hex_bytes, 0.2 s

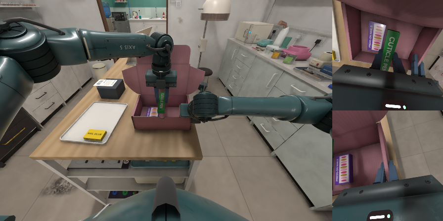R 105 356 384, 1 75 66, 100 1 -2, 9. L -17 295 408, -1 100 1, 100 1 -4, 27. Base. Head 0 41. Camera 1252, 0 66 75, 100 0 0

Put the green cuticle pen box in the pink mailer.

800800800800800800FFF84E8B99C07ED8167E3C70800800800800800
